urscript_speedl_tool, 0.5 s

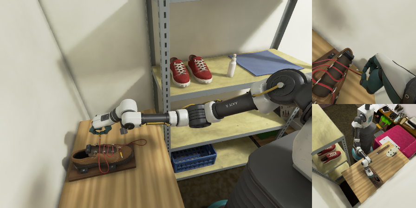R -323 593 532, -41 91 11, -90 -38 -21, 0, tips 17 37 106, 19 52 108, 7 44 64, -10 41 58, -22 41 52. Base. Camera 734, -4 62 78, 100 6 0

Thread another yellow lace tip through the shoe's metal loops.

speedl(in_tool([0.027, 0.022, 0.032, 0.00, 0.00, 0.01]), a=5)
rq_move(255)
set_thumb([0.000, 0.000, 0.000])
set_index([0.000, 0.000, 0.000])
set_middle([0.000, 0.000, 0.000])
set_ring([0.000, 0.000, 0.000])
set_little([0.000, 0.000, 0.000])
set_base([0.000, 0.000, 0.000])
